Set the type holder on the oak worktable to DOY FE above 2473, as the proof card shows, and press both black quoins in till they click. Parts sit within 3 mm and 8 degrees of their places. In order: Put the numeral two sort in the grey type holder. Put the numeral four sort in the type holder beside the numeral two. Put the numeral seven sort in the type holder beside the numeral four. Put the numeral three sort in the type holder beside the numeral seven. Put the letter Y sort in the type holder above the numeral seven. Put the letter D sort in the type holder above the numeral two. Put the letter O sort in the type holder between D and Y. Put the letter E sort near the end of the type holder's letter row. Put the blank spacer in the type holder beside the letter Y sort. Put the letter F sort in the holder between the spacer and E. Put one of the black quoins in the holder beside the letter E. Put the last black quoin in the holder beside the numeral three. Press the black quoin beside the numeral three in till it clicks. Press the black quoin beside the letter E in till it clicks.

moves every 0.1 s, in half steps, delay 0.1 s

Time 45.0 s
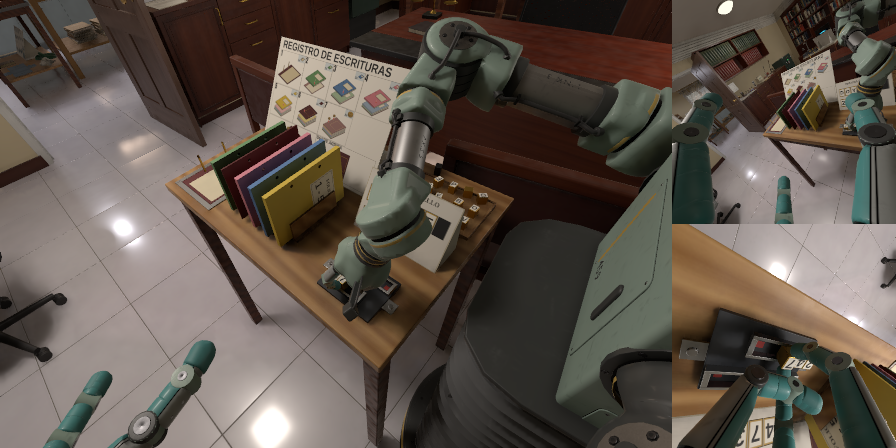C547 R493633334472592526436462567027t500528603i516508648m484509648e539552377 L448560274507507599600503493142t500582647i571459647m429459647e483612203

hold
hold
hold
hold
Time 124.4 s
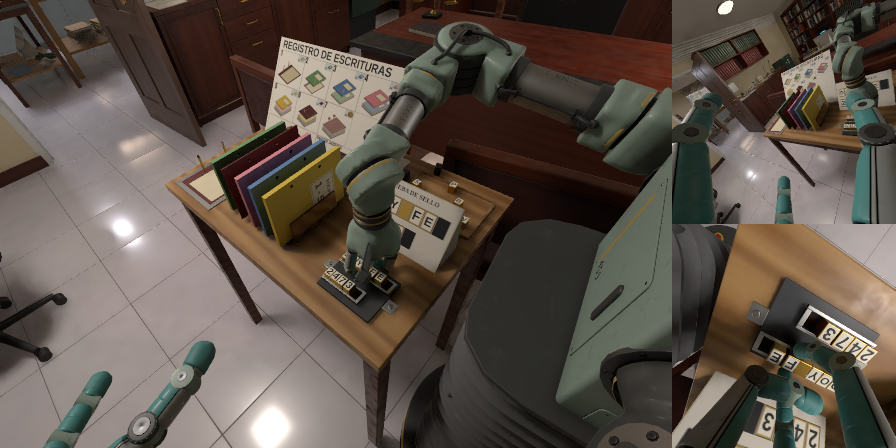C547 R508632338504600496429505570032t500529602i519511647m482511647e549559394 L448560274507507599600503493142t500582647i571459647m429459647e483612203

Ri502501500m498501500
Rm499500500
hold
hold
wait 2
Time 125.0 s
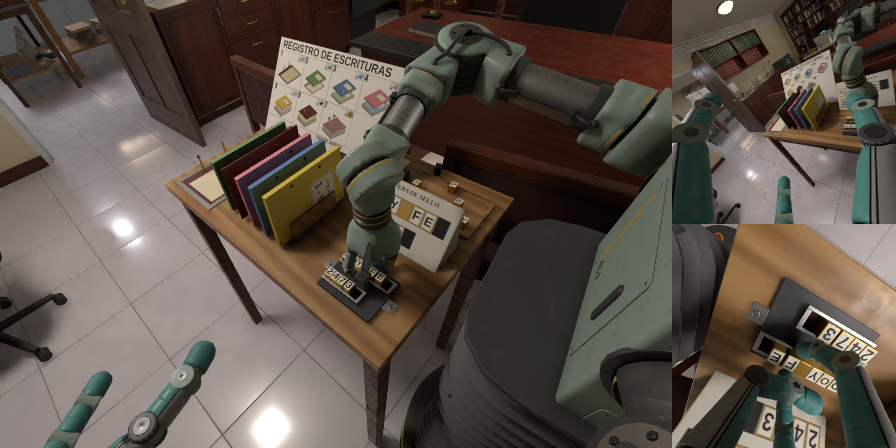C547 R508632338504600496429505570035t500529602i521512647m479512647e549559394 L448560274507507599600503493142t500582647i571459647m429459647e483612203

R502484502m499500499
R505468503500500502500
R508438511506500509500
R516414524513502516500
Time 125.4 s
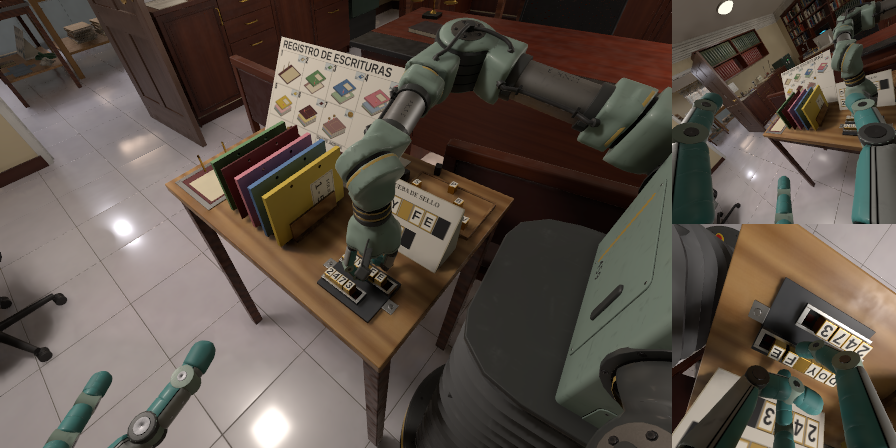C547 R508628338503600497429504570036t500529602i521512647m479512646e550555394 L448560274507507599600503493142t500582647i571459647m429459647e483612203

R529392542519502531500
R542382562525502541500
R558390584524502549500
R568406601520502548500
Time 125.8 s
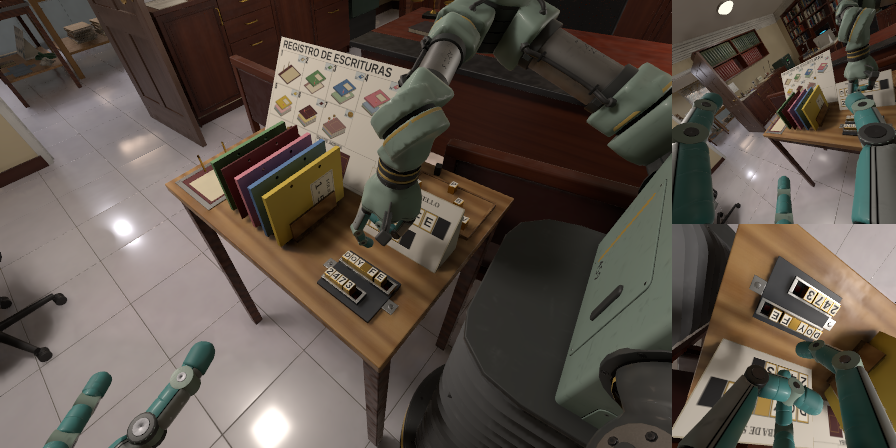C547 R513609348481598510431479570036t500529602i521512647m478512646e563539400 L448560274507507599600503493142t500582647i571459647m429459647e483612203

R577434615512502541500
R579460627509502529500
R578488634504504514500
R574510634
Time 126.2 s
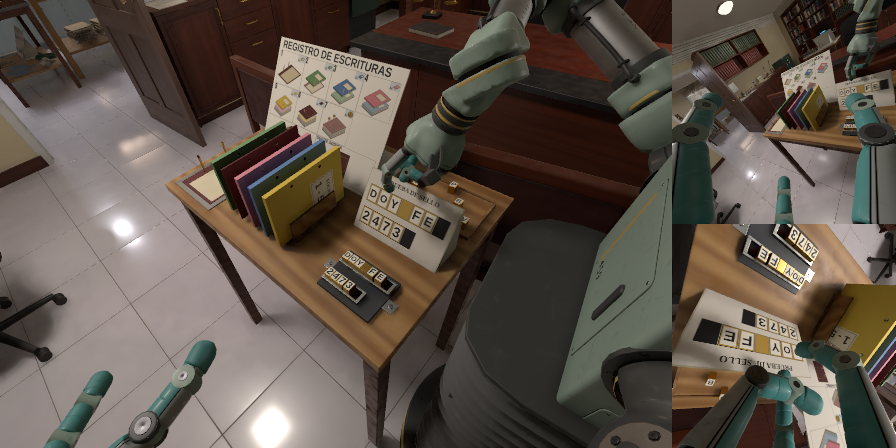C547 R526600370462591516438462569036t500529602i521512647m478512646e591536415 L448560274507507599600503493142t500582647i571459647m429459647e483612203

R566534633505504493500
R557552631511506490500
R544570627519508491500
R531582621525508494500
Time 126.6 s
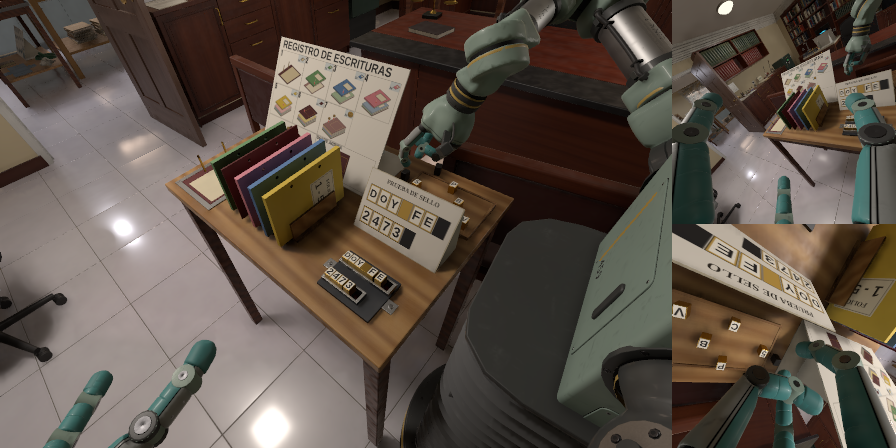C547 R536608393466592522439461569036t500529602i521512647m478512646e611545422 L448560274507507599600503493142t500582647i571459647m429459647e483612203

R515592609528508500500
R501594595527506506500
R493578570521504507500
R491554546515502508500
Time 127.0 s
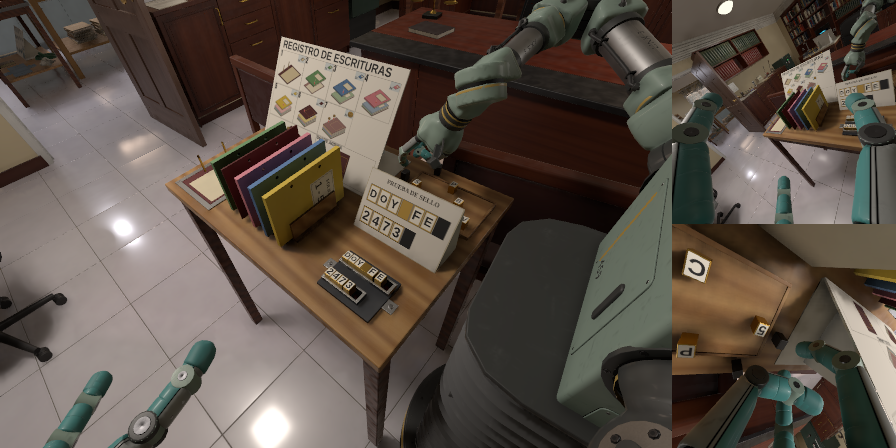C547 R537624411466587536442450565036t500529602i521512647m478512646e614554425 L448560274507507599600503493142t500582647i571459647m429459647e483612203

R493528521
hold
hold
hold
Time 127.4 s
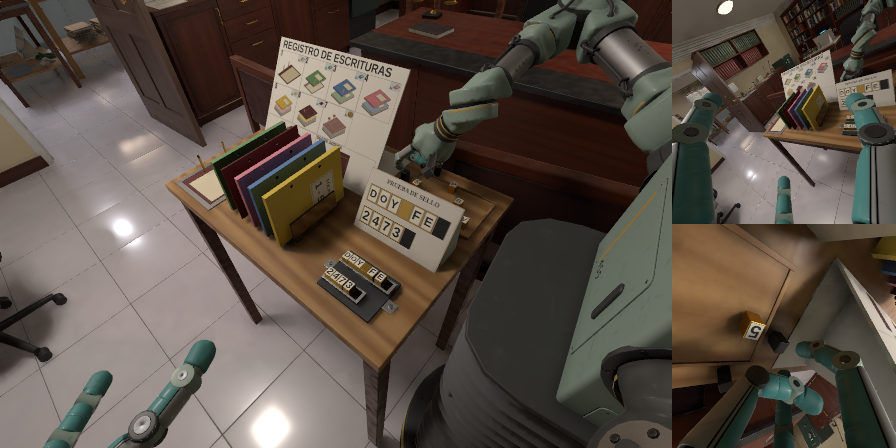C547 R536628414465585540443447563036t500529602i521512647m478512646e614557425 L448560274507507599600503493142t500582647i571459647m429459647e483612203

hold
R500514500500504500500
R500528500500506500500
R500536500500506500500
R502532500
